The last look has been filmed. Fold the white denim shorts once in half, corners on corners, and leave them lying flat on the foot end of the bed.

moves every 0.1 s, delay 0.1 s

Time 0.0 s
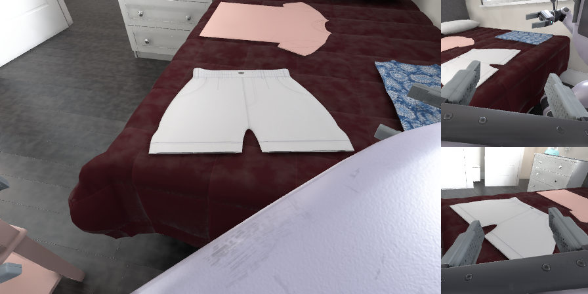C548 R576563332433507574568466565094e582599239 L443560279587507549546526415094e403591189

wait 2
R498500501501499499500
R495501503502498498500
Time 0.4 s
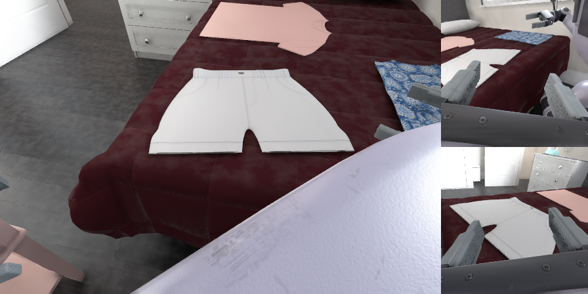C548 R576563332433507574568466565094e582599239 L443560279587507549546526415094e403591189

R492502506504497497500
R490502508506496495500
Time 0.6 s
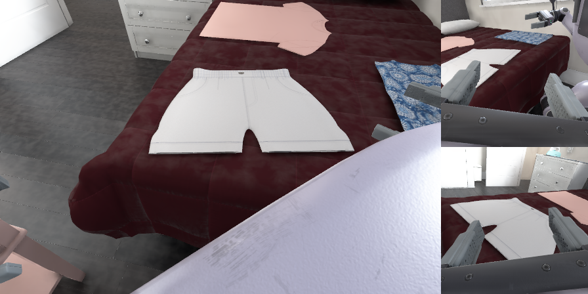C548 R575563333432507573567464565094e582600240 L443560279587507549546526415094e403591189

R486503510508495494500
R482503511509493492500
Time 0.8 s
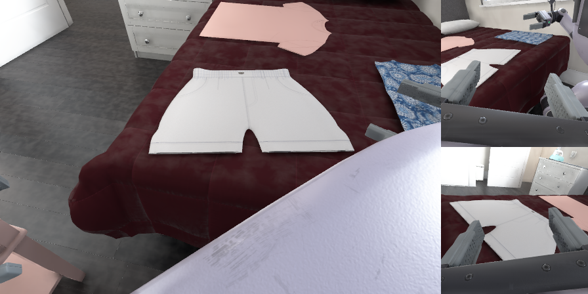C548 R573564335430506571563458565094e582600242 L443560279587507549546526415094e402591189

R478503513511492491500
R475503515513491490500e502504518
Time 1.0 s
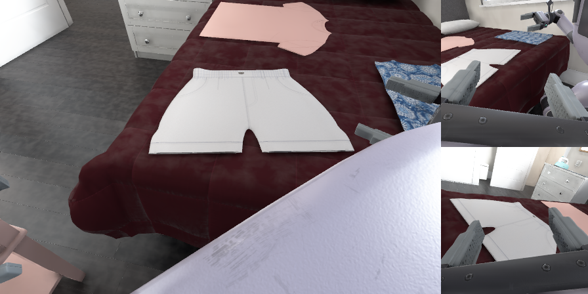C548 R569564337427505568556449565094e582601245 L443560279587507549546526415094e403591189

R471502516515490489500
R468502515517490487500
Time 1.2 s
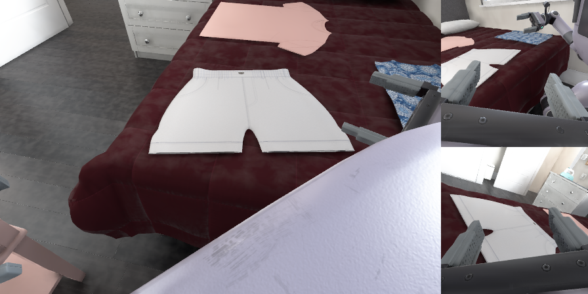C548 R563565341422504563548439563094e582602249 L443560279587507549546526415094e403591189

R464502515520489486500
R460501514522487485500
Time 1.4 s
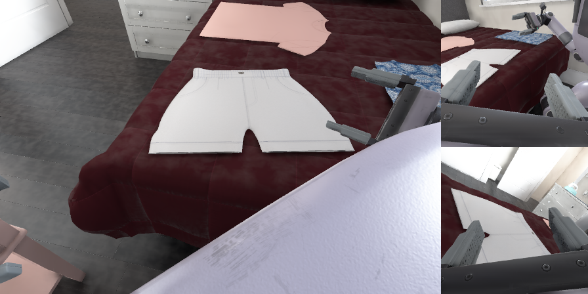C548 R556565344418504557536426557094e582603254 L443560279587507549546526415094e403591189

R457501513524486484500
R454501511526486483500
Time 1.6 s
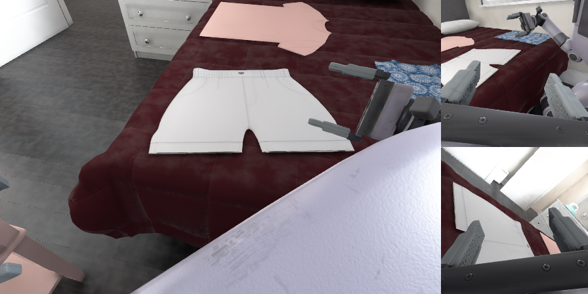C548 R547565347413505550522414546094e581604260 L443560279587507549546526415094e402591189

R451500510529485484500
R449499507531484485500
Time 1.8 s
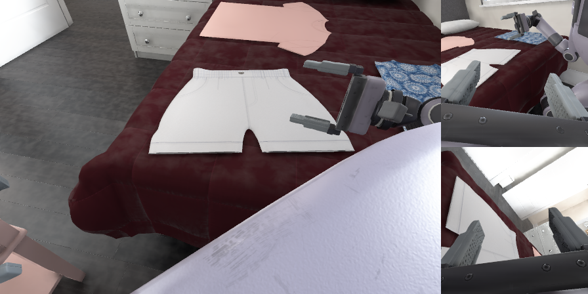C548 R537565349409507541506405530094e580605266 L443560279587507549546526415094e402591189

R448498504532483487500
R446496500534481488500
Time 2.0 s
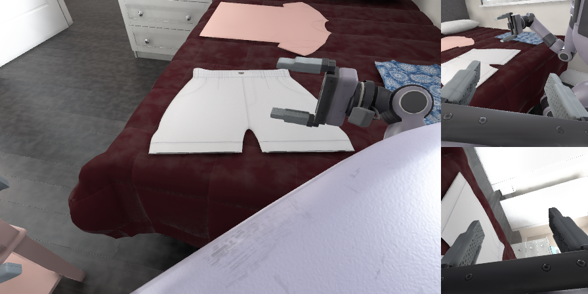C548 R526565351405508531493400507094e579604273 L443560279587507549546526415094e402591189

R445496497536481488500e484495536
R445496494538480490500e480495534
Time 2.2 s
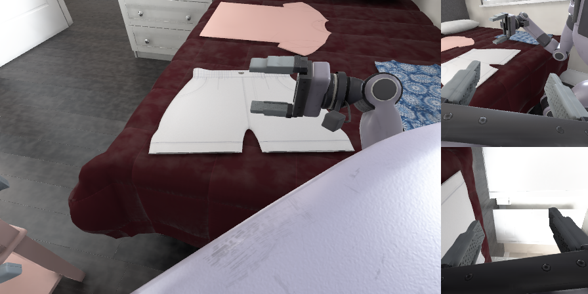C548 R514564351403511520485403480094e577604281 L443560279587507549546526415094e402591189

R444496490539479491500e478493534
R444496487541478492500e477491534
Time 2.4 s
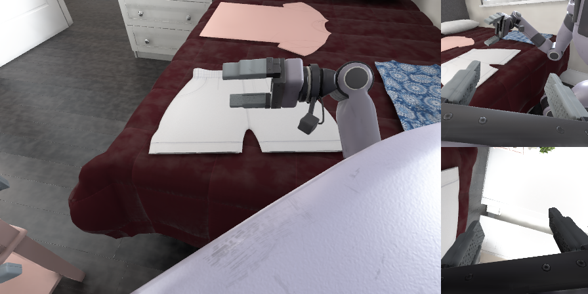C548 R502564349401514508484414452094e573603288 L443560280587507549546526415094e403591189

R446496484542477493500e477488533
R449498482543476494500
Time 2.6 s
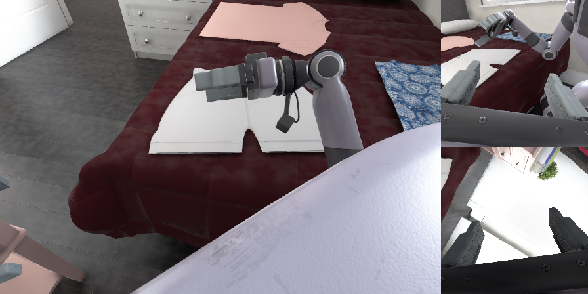C548 R490563347402519497489434426094e568601296 L443560279587507549546526415094e402591189

R452500480543476494500
R455502480544475495500
